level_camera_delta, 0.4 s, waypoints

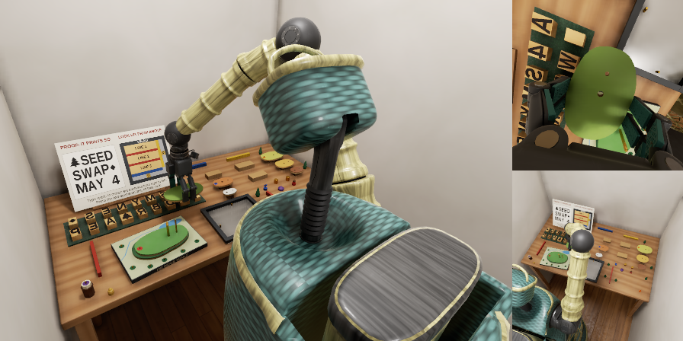R -243 619 921, 0 100 0, 62 0 -78, 93. Base. Camera 740, 2 49 87, 100 -5 0

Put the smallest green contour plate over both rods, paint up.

R465510343500497500487 B500500500
